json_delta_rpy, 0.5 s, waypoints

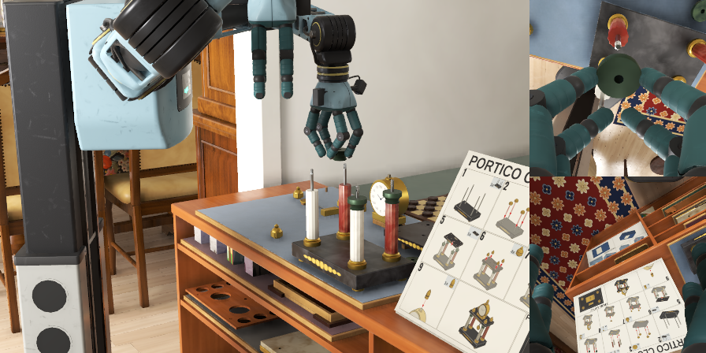R 268 -231 424, 0 0 -100, 0 100 0, 112, tips 19 -66 131, 19 66 131, -19 66 131, -19 -66 131. L 376 177 231, 0 0 -100, 71 -71 0, 28, tips 18 23 131, 19 -21 131, -19 -11 128, -19 11 128. Base. Camera 276 -1463 603, -2 97 -25, 100 1 -2

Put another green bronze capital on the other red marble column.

{"right": {"position": {"x": 0.0, "y": -0.3, "z": -0.1}, "rotation": {"roll": 0.0, "pitch": -0.1, "yaw": 0.0}, "index": {"index_x": 0.0, "index_y": -0.1, "index_z": 0.0}, "middle": {"middle_x": 0.0, "middle_y": -0.1, "middle_z": 0.0}}, "left": {"position": {"x": 10.6, "y": 11.7, "z": -6.1}, "grip": 0.12, "thumb": {"thumb_x": 0.0, "thumb_y": -4.5, "thumb_z": -1.1}, "index": {"index_x": 0.0, "index_y": 5.9, "index_z": -1.9}, "middle": {"middle_x": 0.0, "middle_y": -4.4, "middle_z": 1.0}, "ring": {"ring_x": 0.0, "ring_y": 4.4, "ring_z": 1.0}}, "base": {"forward": 0.5, "left": 0.2, "turn_left": 0.0}}
